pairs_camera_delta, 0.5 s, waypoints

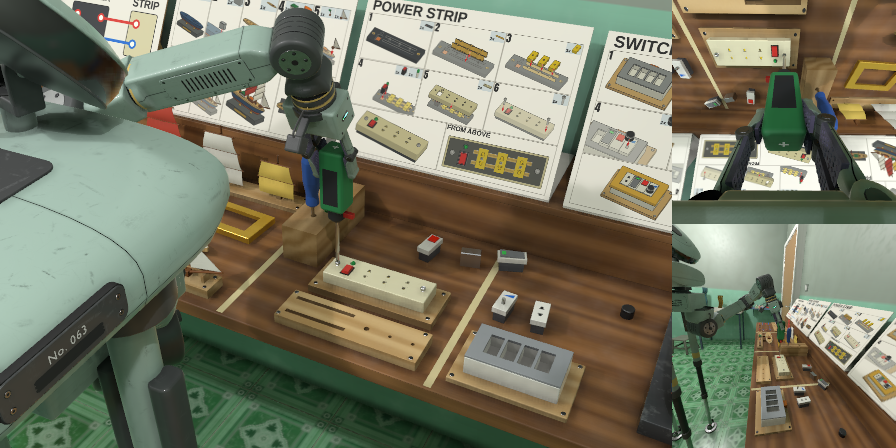R 0 -94 1166, 20 57 80, -88 -24 40, 41. Base. Camera 795, -1 -84 -55

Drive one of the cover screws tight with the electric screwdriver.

position x=+0 y=+4 z=+2 rotation rx=-0.1 ry=-0.1 rz=+0.1 grip=-10 | base forward=+0 left=+0 turn_left=+0.0
